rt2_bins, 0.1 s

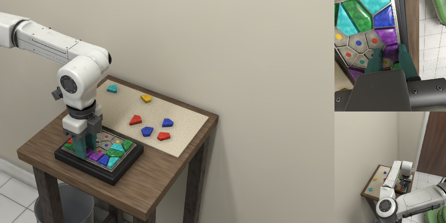R 542 -218 50, 0 0 -100, -92 40 0, 31. Base. Camera -245 -476 836, 78 5 -63, 10 -99 4

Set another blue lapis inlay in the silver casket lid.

0 128 128 130 128 128 128 140 128 128 128
